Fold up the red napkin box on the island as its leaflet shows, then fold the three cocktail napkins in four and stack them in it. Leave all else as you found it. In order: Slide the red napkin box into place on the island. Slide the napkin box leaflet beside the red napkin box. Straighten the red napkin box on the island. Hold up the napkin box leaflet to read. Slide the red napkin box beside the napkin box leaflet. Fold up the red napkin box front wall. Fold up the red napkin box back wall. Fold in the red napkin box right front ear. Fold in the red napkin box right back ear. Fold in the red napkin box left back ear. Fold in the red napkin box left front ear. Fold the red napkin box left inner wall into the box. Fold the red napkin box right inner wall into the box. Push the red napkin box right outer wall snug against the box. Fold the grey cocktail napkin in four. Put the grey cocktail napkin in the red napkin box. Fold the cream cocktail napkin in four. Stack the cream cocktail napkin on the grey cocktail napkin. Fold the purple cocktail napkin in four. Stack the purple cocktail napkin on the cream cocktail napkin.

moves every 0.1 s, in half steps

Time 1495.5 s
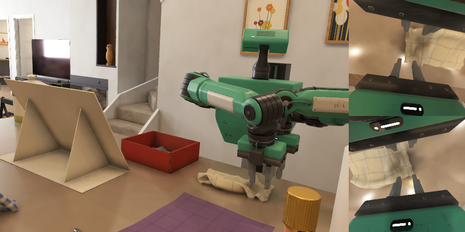C511 R562580435513598518582500442031e520524512 L576581451497600497418500557030e669522442

R476490506
R476490508
R473490511
R472490513
R471492515
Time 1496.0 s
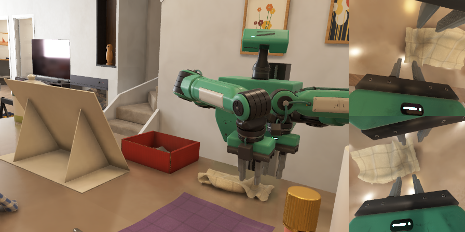C511 R555578437513598518582500442031e514523514 L576581451497600497418500557030e669522442

R472492520500496500500
R471492522497486501500
R470492523494472500500 L501498503500504500500
R472492526494466498500 L501498504500516500500
R471492528496466499500 L502496505501528498500e496496501
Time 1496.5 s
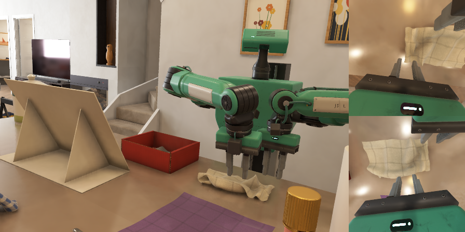C511 R547577442510598517590498457031e504520518 L576581451497600497421500561030e669522442

R470494530496466501500 L502496507499534497500
R472494530494464500500 L502496507498534499500
R473496533494464498500 L502496507500534500500
R473496533494464498500 L502496505501536498500
R475498534496466501500e467492522 L501498504501536498500
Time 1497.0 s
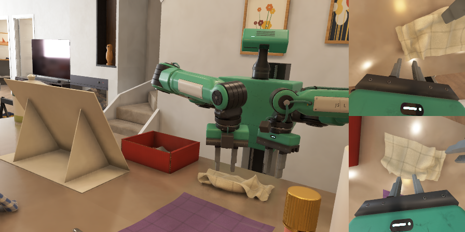C511 R540576450506599514599496489031e493518524 L576580452497600498444500583030e670522442

R476498536496466501500e469490521 L498500506501536498500
R480500538496466499500 L499502504498534499500
R480500538494464498500 L497502501498534499500
R482500538494464500500 L497502501501534498500
R485502537494466500500 L497502501501534498500
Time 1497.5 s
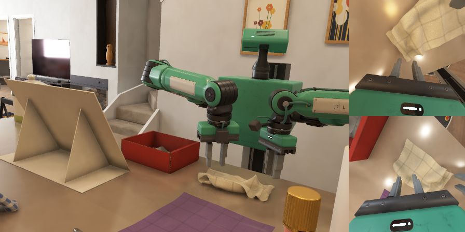C511 R534576459502599510598496522031e483516531 L576581453498600499474501597030e669524442

R487504536496466499500 L498502499500536500500e494498500
R489504536496466499500 L496502499498536499500
R493504538494466498500 L496502499499534497500
R494506536494466500500 L496502501501534498500
R496508535496466501500 L497502501500534500500
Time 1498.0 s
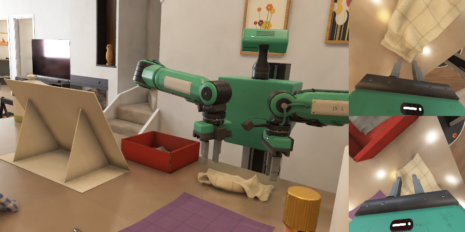C511 R532578468500600506586497552031e475517538 L575582452499600500507501600030e668524442

R501508532496466499500 L498502499500534500500
R504510531494464498500 L498500499499536497500
R504510529494464500500 L496500501499536497500
R505510527496466501500 L496500501500534500500
R508510524496468499500 L498502499500534500500
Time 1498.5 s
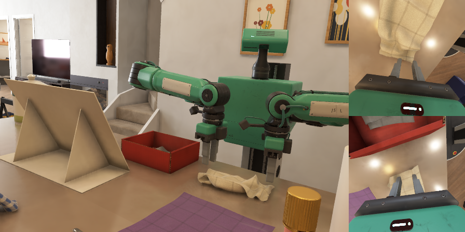C511 R533581475499600501564500577031e470519543 L574583451499600500539500592030e667526441

R510510520496480499500 L500502500501534498500e494500498
R508508518 L499500502501532498500
R506504513500500500500 L497498501500520500500
hold
hold
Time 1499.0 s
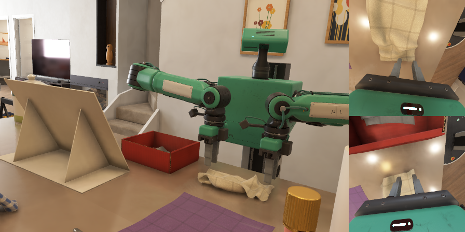C511 R534583479500600499557501582031e469520544 L574584450500600500558500582030e666526441

L501498503498500499500
hold
hold
R499502502 L499502504
R499508502 L501506504
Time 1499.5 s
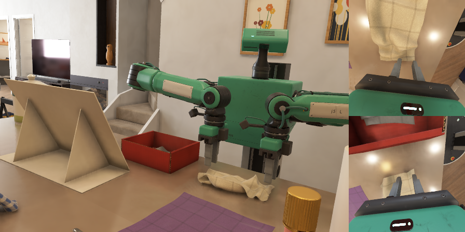C511 R534583478500600499558501582031e469520544 L574584450500600500558500582030e666526441

R499514502 L501512503
R499516504 L501516503
R499518504 L501518503
R499518504503500499500 L501516503
R499514502 L499514502
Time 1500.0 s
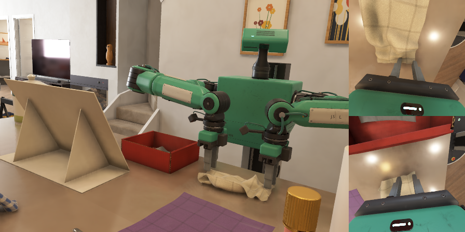C511 R534588479500600500557500582031e468523543 L575588451500600500558500582030e667528441

R499510502500500500500 L499510502
hold
hold
R501498503
hold
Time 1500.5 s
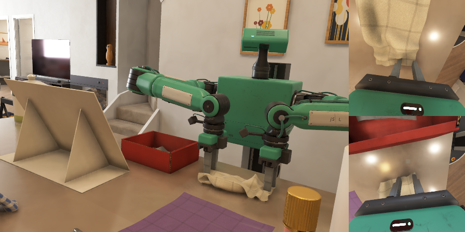C511 R534589478500600500557500582031e468523543 L575590451500600500558500582030e667529440

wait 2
R499500504 L499500504
R499504504 L499504504
R499506502 L499506502
R499508502 L501508503
R499508502
